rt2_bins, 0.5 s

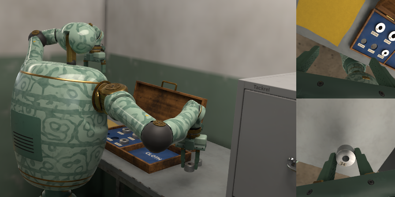R 236 -487 931, 1 -1 -100, 35 -94 1, 39. L 442 223 1162, 0 0 -100, 0 -100 0, 110. Base. Camera -869 -1065 1474, 79 56 -23, 59 -81 5

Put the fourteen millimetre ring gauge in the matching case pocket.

0 182 207 136 129 128 128 194 128 128 128 128 128 128 0 128 128 128
